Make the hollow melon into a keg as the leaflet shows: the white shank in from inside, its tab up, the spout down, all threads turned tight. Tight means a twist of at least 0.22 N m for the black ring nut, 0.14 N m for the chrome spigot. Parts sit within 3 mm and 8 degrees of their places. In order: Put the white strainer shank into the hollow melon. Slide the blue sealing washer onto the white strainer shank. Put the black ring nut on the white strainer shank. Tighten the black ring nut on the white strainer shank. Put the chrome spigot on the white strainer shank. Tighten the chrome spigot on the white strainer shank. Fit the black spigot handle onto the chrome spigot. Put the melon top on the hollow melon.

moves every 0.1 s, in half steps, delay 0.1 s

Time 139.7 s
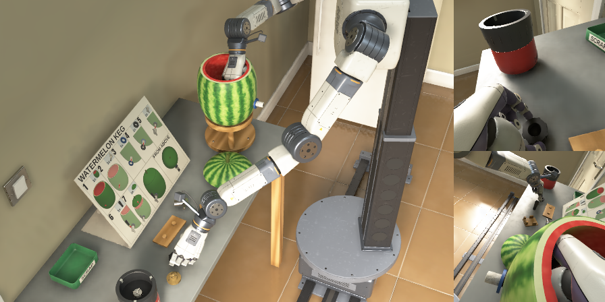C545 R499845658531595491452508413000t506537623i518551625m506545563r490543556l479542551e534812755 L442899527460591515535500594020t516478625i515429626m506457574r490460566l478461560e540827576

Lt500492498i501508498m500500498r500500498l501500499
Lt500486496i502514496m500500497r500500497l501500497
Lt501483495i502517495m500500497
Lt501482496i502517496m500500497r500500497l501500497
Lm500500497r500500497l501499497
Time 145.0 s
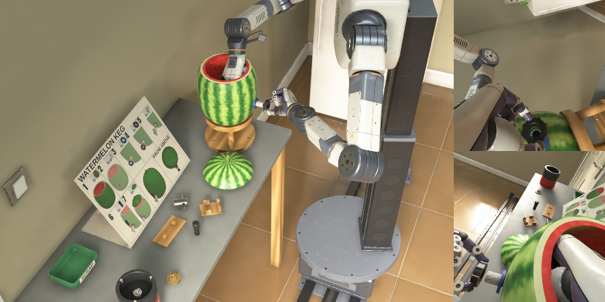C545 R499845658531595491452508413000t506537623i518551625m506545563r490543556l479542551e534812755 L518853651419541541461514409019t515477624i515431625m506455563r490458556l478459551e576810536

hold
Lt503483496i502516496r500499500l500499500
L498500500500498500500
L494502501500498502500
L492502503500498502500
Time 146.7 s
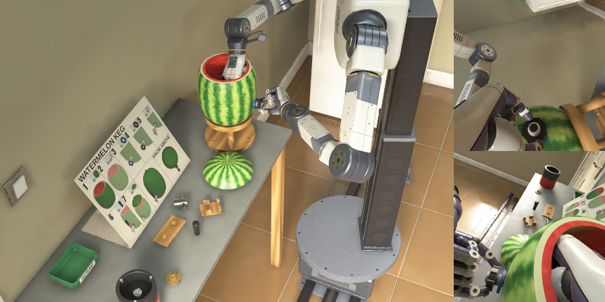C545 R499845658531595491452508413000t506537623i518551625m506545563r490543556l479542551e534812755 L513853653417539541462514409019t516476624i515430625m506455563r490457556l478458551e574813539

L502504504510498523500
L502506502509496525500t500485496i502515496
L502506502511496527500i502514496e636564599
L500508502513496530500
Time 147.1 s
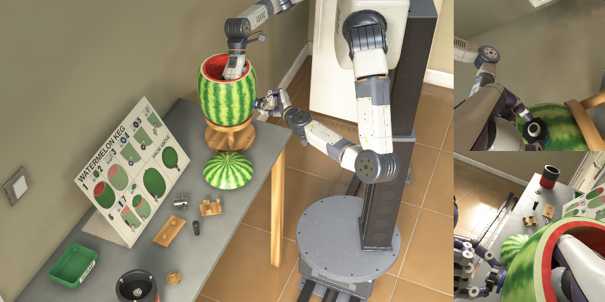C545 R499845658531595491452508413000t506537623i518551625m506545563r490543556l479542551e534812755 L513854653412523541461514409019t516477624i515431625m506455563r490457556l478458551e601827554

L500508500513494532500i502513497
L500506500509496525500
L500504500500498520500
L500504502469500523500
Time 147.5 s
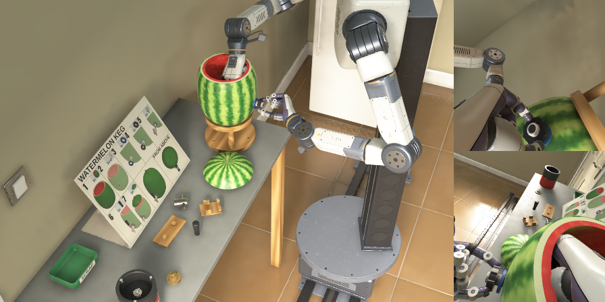C545 R499845658531595491452508413000t506537623i518551625m506545563r490543556l479542551e534812755 L513854653408502539461513409019t515477624i515430625m506455563r490457556l478458551e615833570

L500504502441500528500e452476424
L500502502439500526500
L498500500462500516500
L499488510485502512500e397462429
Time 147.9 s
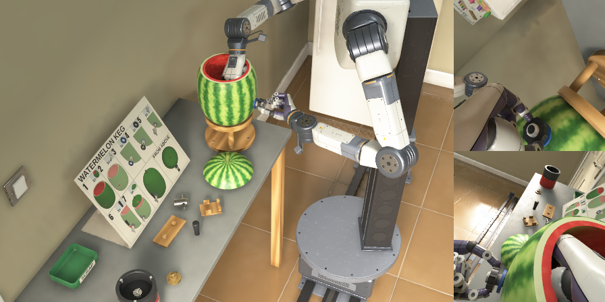C545 R499845658531595491452508413000t506537623i518551625m506545563r490543556l479542551e534812755 L513854653408500539463473411019t515477624i515431625m506455563r490457556l478458551e600826552

L499490508489502509500e372452434
L498500498483500506500t499485497e371446444
L497502492479500506500
L497502494481500506500
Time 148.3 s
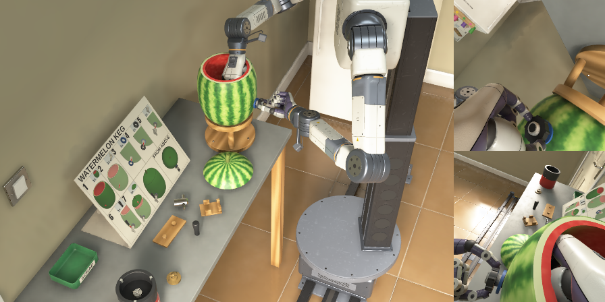C545 R499845658531595491452508413000t506537623i518550625m506545563r490543556l479542551e534812755 L513854653408499539465461415019t517476624i515429626m506455563r490457556l478458551e576817541

L498502496483500506500t499488497i502516496
L498500498483500506500
L498500498483500506500
L498500498483500506500
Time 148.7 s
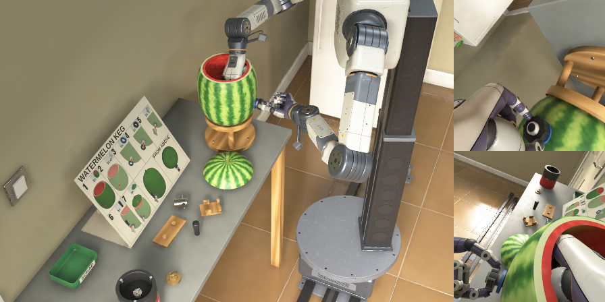C545 R499845658531595491452508413000t506537623i518551625m506545563r490543556l479542551e534812755 L513854653408499539467449421018t516475624i515429626m506455563r490457556l478458551e567813541

L498500498483500508500
L496500500462500516500
L496500500435498527500
L496500498414500537500
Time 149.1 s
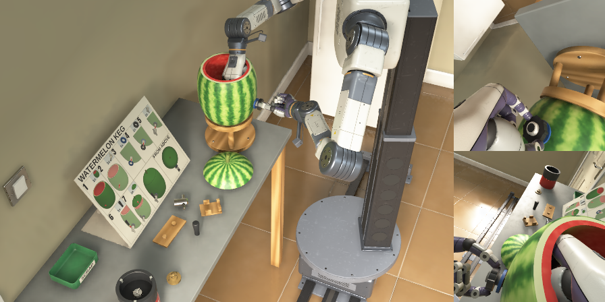C545 R499845658531595491452508413000t506537623i518551625m506545563r490543556l479542551e534812755 L513854653408499539473429435018t515475624i515429626m506455563r490457556l478458551e558813543

L498500500405500540500e449542567
L498498500403498540500
L500498500403498540500
L498498500422498532500
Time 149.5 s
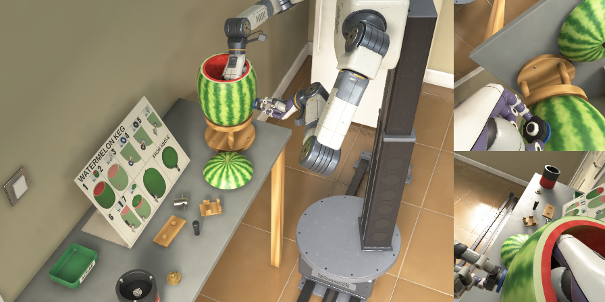C545 R499845658531595491452508413000t506537623i518551625m506545563r490543556l479542551e534812755 L513854653408499540499400497019t515475624i515429625m506455563r490457556l478458551e548822559

L498498500462496516500
hold
hold
hold
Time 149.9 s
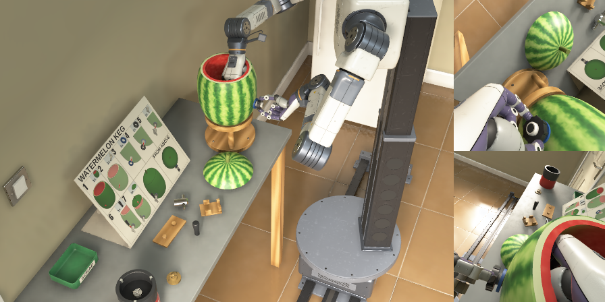C545 R499845658531595491452507413000t506537623i518551625m506545563r490543556l479542551e534812755 L513854653408500539510403523019t515476624i515429625m506455563r490457556l478458551e547825565

hold
Lt500494499i501508499
Lt501500500i500501500
Lt500502500i500498500
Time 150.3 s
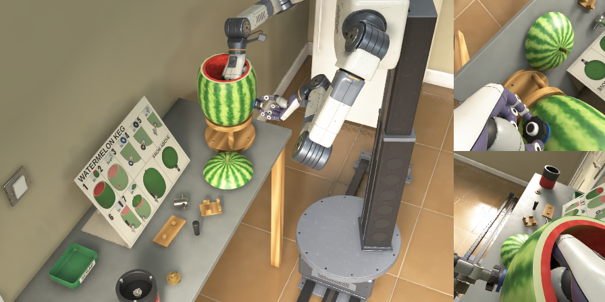C545 R499845658531595491452507413000t506537623i518551625m506545563r490543556l479542551e534812755 L513854653408500539510403522019t514476624i514429626m506455563r490457556l478458551e547825565

Lt500504500i500496500
Rt506519494i502486494 L500500498t501508500i501493500m500501503r500501502l500501501
Lm500501507r500502504l501502505
Li500497500m500502508r500501503l500501503
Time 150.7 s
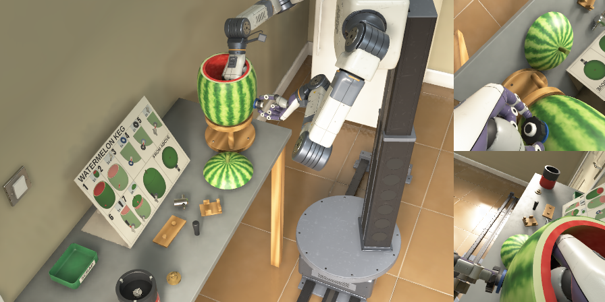C545 R499845658531595491452507413000t506537623i519551625m506545563r490543556l479542551e534812755 L513854653408499539510403522027t515481624i515423626m506456564r490458557l478458552e547825564

Ri499488494 Lm500501507r500501506l501502505
L500500500521502490500i500501500l500500503
L500500500557502476500m500499503r500501505
Ri501485494 L500500498584500465500r500500502l500500502
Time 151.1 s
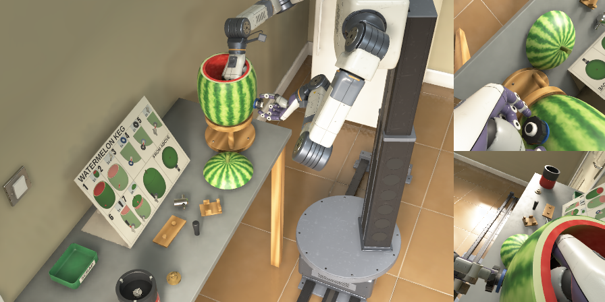C545 R499845658531595491452507413000t506538623i518552625m506545563r490543556l479542551e534812755 L513854653408499539505401511030t515485624i515421626m506457573r490459564l478460557e548822559

L502500496595500460500m500500501r500500502
L502500498597502460500
Ri497488495 L500498500595502462500
Rt510515495i497485493 L502500500578502468500l501500501
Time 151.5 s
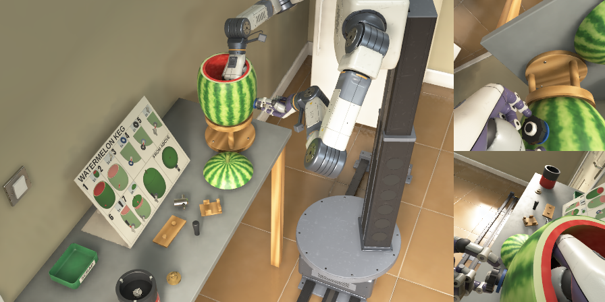C545 R499845658531595491452508413000t506540623i521550625m506545563r490543556l479542551e534812755 L512854653407499538476424439031t515485624i515422626m506457574r490460566l478460559e559814544

L504502498546504481500
Rt511512496i500486494 L502502498523504490500l501501501
Rt510511497i498489495 L500500500515502494500
Rt510513496i499488494 L500502500513500493500e514502498
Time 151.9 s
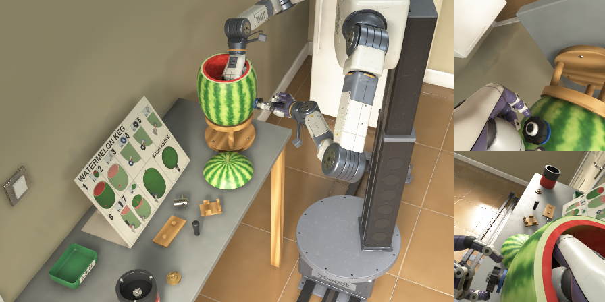C545 R499846658531595491452508413000t507539623i518549625m506545563r490543556l479542551e534812755 L513854653408499539468444423031t515485624i515422626m506457574r490460566l479461560e567814541

Rt510512497i501490496 L500502500515500496500
Rt509507499i499495498l500500499 L500500500515500496500
Rt508508498i498495498 L502500500513500493500
Rt507507498i499495498 L500498500513500493500
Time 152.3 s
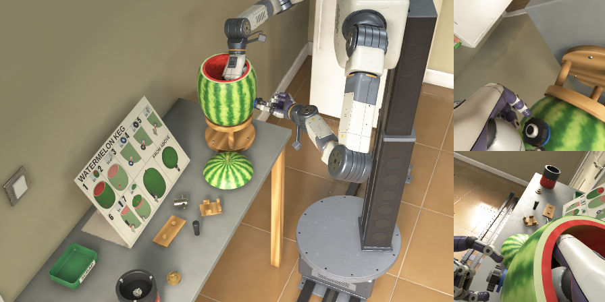C545 R499845658531595491452508413000t509538624i518548624m506545563r490543556l478542551e534812755 L513854653408500539466454418031t515485624i515422626m506457574r490460566l479461560e572815541

Rt506509498i500494498 L500500500515500496500
Rt506507498i500495498 L500500500515500496500e545518509
Rl500500501 L501496506515502496500
Rm500500501r499500501 L500488516519504496500
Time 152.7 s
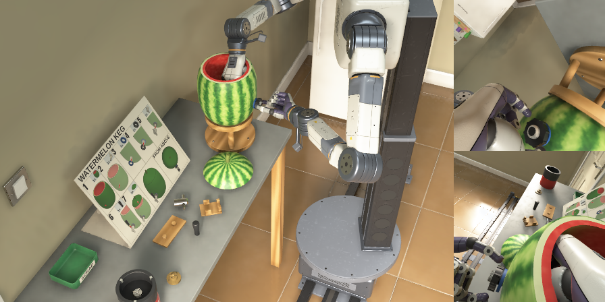C545 R499845658531595491452507412000t509538624i517549625m506545563r490543556l478542550e534812755 L513854653408499539464463414031t515485624i515422626m506457574r490460566l479461560e581819543

L500500504515500494500e645560578
L503512488520498486500e645550594
L501508488534498484500e611538594
L498500496544498483500e572530582
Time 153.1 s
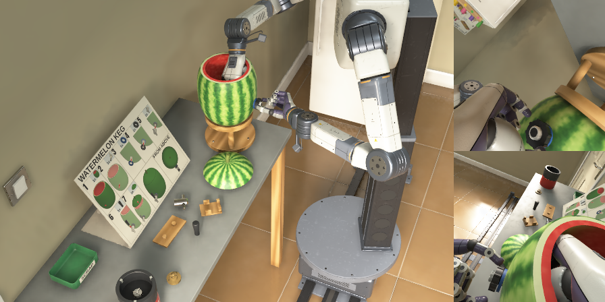C545 R499845658531595491452508413000t510538624i517548624m506545563r489543557l478542551e534812755 L513855653408501540461479410031t515485624i515422626m506457574r490460566l479461560e609830561

Rt506510497i501493497 L496498500546498483500
L498500500559500476500
Rt506508498i501496498 L500500500578500466500
L500498500591500461500
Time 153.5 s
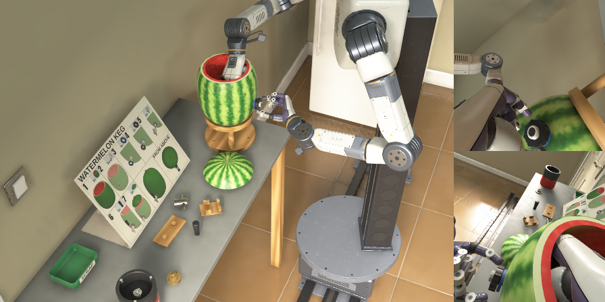C545 R499845658531595492452508412000t510538624i517548624m506545563r489543557l478542551e534812755 L513855653408500539462523411031t515485624i515422626m506457574r490460566l479461560e617835577

L500498502595498462500e504520573
L498498502595498462500e489516545
L500498502595500460500e478514520
L500500500595500460500e474512513
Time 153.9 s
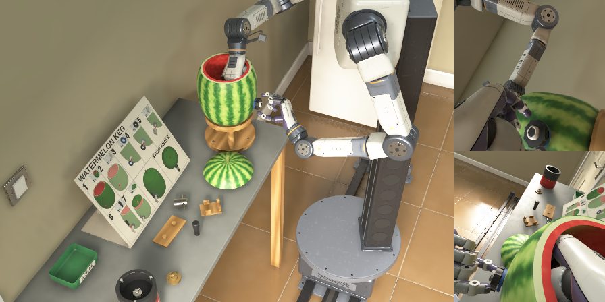C545 R499845658531595491452508412000t512539624i518549624m506545563r489543557l478542551e534812755 L513854653408499539478584450031t515485624i515422626m506457574r490460566l479461560e615839587

L500502498595500460500e483510524
Ri501495498 L500500500593500460500e494510536
Rt504507498 L500500502593500460500
Ri500495499 L500500502593500460500
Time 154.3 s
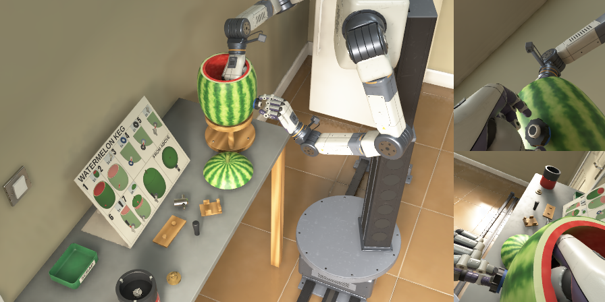C545 R499845658531595491452508412000t512540623i518548624m506545563r489543557l478542551e534812755 L513854653408500539507598517031t515485624i515422626m506457574r490460566l479461560e614840594

L502498502593500460500
Rt503506498 L502498502565500473500
Ri501494498 L502500502527498489500
Rt504509498i501493498
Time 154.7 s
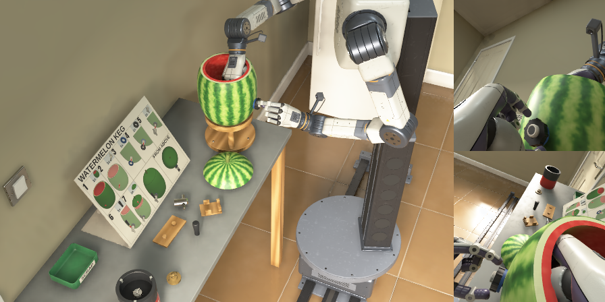C545 R499845658531595491452508412000t512539624i517548625m506545563r489543557l478542551e534812754 L513854653408499539527571565031t515485624i515422626m506457574r490460566l479461560e619839603

Rt504510498 L498498500500500500500
Rt504509498
Ri501494498 Lt500498501i500503500
L504500500t500488501i500513500
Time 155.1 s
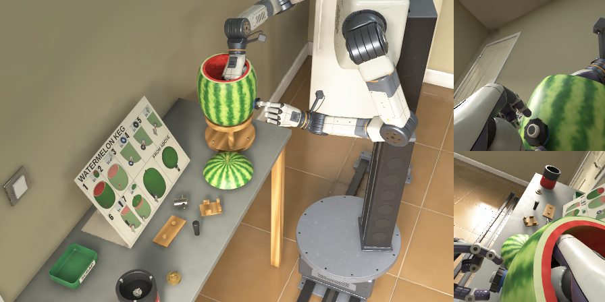C545 R499845658531595491452508412000t512540624i517548625m506545563r489543557l478542551e534812755 L513854653408499539527570566031t515485624i515422626m506457574r490460566l479461560e619839603

L510498503
Rt504509498i501492497 L510498503t500489500i500507500
Li500505499
Rt503506499i500498500m500500501l501499501 Lt500497499i501506499
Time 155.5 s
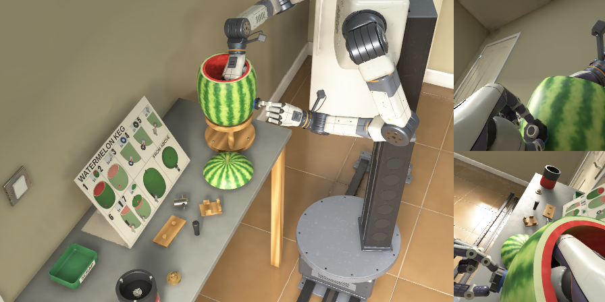C545 R499845658531595491452508412000t512539624i517548625m506545563r489543557l478542551e534812755 L514854653408499539527570566013t515473625i515433626m506457574r490460566l479461560e620839603

Rt504504500i500501501m500499504r501499503l501498503 L500500500498500500500t500499500i500502500
Rt504503500i500502501m500499506r501498506l501498505 L500500500471500511500t500497499i500503499
Rt504507498i501497499m500499507r500498506l501498505 L500500500431500529500t499500500i499499500
Rt504513496i502490496m500500501r500500501l500500501 L498502498407500538500
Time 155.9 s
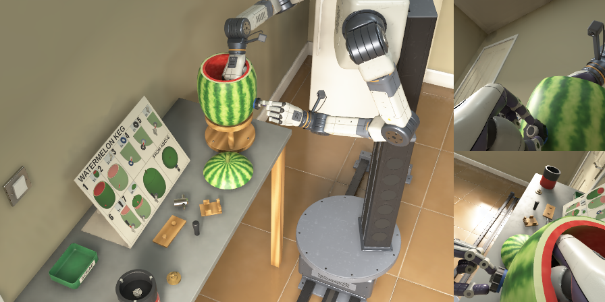C545 R499845658531595491452507412000t512540625i517551625m506544568r490541561l479540555e534812755 L514854653408500539522581554008t516470624i515437625m506457574r490460566l479461560e618840599

Rt504514495i502487495m500500497r500500497l500501498 L498502498403500542500
Rt504515495i502486495m500500497r500500497l501501498 L500502500401500544500t500501500
Rt504512496i501489496m500500497r500500497l501501498 L500500500401502544500e473490417
Rt503506498i499494498m500500497r500501497l500501498 L500500500401502542500
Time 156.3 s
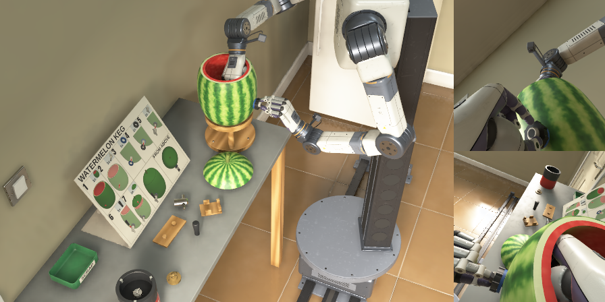C545 R499845658531595491452508412000t512542624i520549625m506544567r490541560l479540554e534812755 L514854653408500538493599485009t515471624i515436625m506457574r490460566l479461560e612839584

Rt503500500i497502500m500500501r500501500l500499500 L500500500401500542500
Rm500500504r500499504l500499503 L500498498401500542500
Rm500500506r500499506l501498505 L500498500401502542500
Rm500500505r500499505 L498498500399502543500
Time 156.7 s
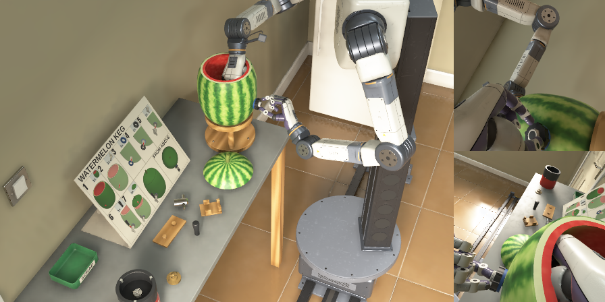C545 R499845658531595491452508413000t512539625i517549625m506544568r490541561l479540555e534812755 L514854653408500538468556424010t516471624i515436625m506457574r490460566l479461560e609833567

Rm500500504r500500504l500500503 L498498500401500542500t499499500
Rm500500503 L498498500407500538500t498499500
Rt504515495i502488495m500500499r500500499l500501499 L498496502418500535500
Rt504517495i502486494m500500497r500500497 L496496502422500534500t497498500e363448423
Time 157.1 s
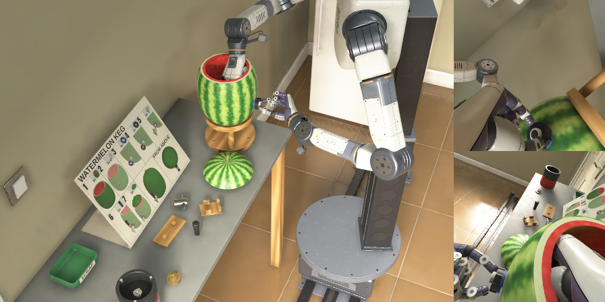C545 R499845658531595491452508412000t512539625i517548625m506544573r490541565l479539559e534812755 L514854653408500539462483409011t517472625i515436625m506457574r490460566l479461560e596825550

Rt504515495i501489495l500500498 L496498500416500535500t497497500e353454448
Rt505517495i501489495m500500497r500500497l500500498 L496504498410500537500t497498500
Rt506517494i499490495l500500498 L500506496403500538500t499500500
Rt506516494m500500497r499501498l501501498 L500502498401498538500t501501500
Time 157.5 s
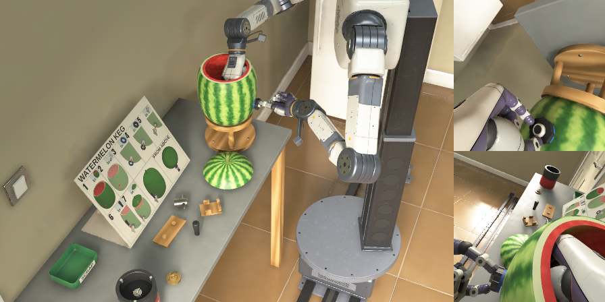C545 R499845658531595491452508412000t510544624i521540622m506544569r491541562l478540556e534812755 L514854653408498539476424440008t514470625i515436625m506457574r490460566l479461560e570819545

Rt506498501i497510503m500500497r499501498l501501498 L500502502401498538500
Rm500500501r500500501l500500501 L500502502408498536500
Rm500500503r500500502l500499502 L500500502441498524500i500501500
Rt509516494i502489495m500501500r500500499l500500499 L500500502479498508500
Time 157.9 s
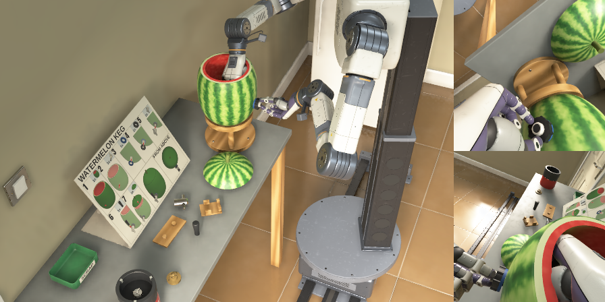C545 R499845658531595491452508412000t508544623i518545623m506544568r490541561l478540555e534812755 L514854653408499540502400502010t515471625i515435626m506457574r490460566l479461560e562828558

Rm500500497
Rt508513496i502488495m500500497
Rt508513495i502488494m500500497r500501497l500501498 Li500503499
Ri502488494m500500497l500501498
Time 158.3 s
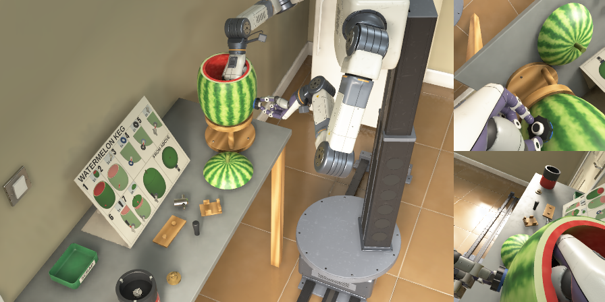C545 R499845658531595491452508413000t508547622i518543623m506544566r490541559l478541554e534812755 L514854653408499539503400506010t515471625i515434626m506457574r490460566l479461560e562829559

Ri502488494l500501498 L498502500
Rt507496502i498509503m500500499
Rm500500504r500499503l501499503 Li500503500
Rm500500504r500500503l501499503
